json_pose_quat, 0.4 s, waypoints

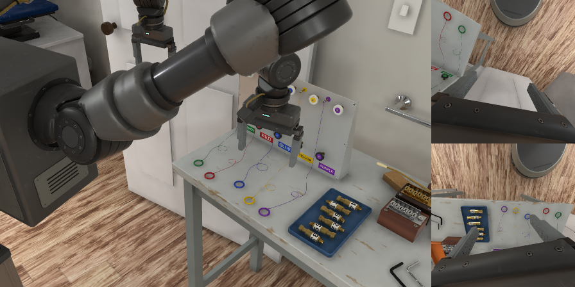R 358 -455 204, 0 0 -100, 0 100 0, 110. L 555 -11 226, 0 0 -100, 0 100 0, 110. Camera -332 -714 739, 71 40 -58, 50 -87 1
{"right": {"position": [0.358, -0.455, 0.204], "rotation": [0.000, 0.000, -1.000, 0.000], "gripper": 0.110}, "left": {"position": [0.555, -0.011, 0.226], "rotation": [0.000, 0.000, 1.000, 0.000], "gripper": 0.110}}

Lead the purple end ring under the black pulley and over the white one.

{"right": {"position": [0.364, -0.456, 0.195], "rotation": [-0.022, -0.009, -1.000, 0.002]}}
